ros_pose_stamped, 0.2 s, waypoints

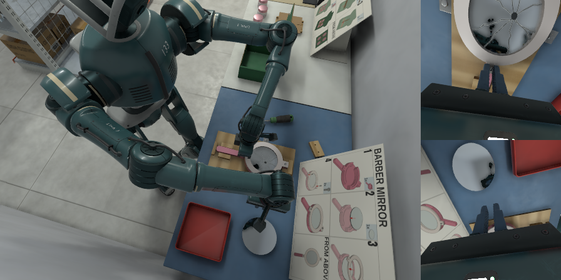R 599 -36 135, 0 0 -100, -90 -45 0, 12. L 429 111 47, 0 0 -100, 47 -88 0, 8. Base. Camera 565 -246 856, -30 34 -89, 75 66 1
right_pose: {position: {x: 0.5988, y: -0.0361, z: 0.1353}, orientation: {x: 0.850, y: -0.527, z: 0.000, w: 0.002}}
right_gripper: {position: 0.0122}
left_pose: {position: {x: 0.4294, y: 0.1111, z: 0.0466}, orientation: {x: -0.971, y: -0.240, z: 0.002, w: 0.000}}
left_gripper: {position: 0.0077}
base: {forward: 0.0000, left: 0.0000, turn_left: 0.000}

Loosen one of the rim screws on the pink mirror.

right_pose: {position: {x: 0.5986, y: -0.0361, z: 0.1356}, orientation: {x: 0.850, y: -0.527, z: 0.000, w: 0.002}}
left_pose: {position: {x: 0.4294, y: 0.1111, z: 0.0476}, orientation: {x: -0.958, y: -0.287, z: 0.002, w: 0.000}}
left_gripper: {position: 0.0002}
base: {forward: -0.0001, left: 0.0000, turn_left: 0.000}
